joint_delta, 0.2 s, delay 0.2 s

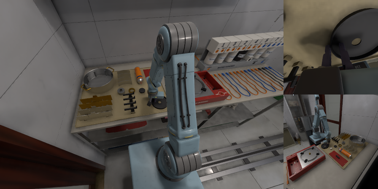R joints -1 31 -1 129 -5 23 9, 448 3 21, 0 0 -100, -26 -96 0, 20. Torso joints 465. Base. Head -12 51. Camera 15 169 648, 62 -13 -77, -21 -98 0

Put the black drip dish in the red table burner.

R500500500500500500500481
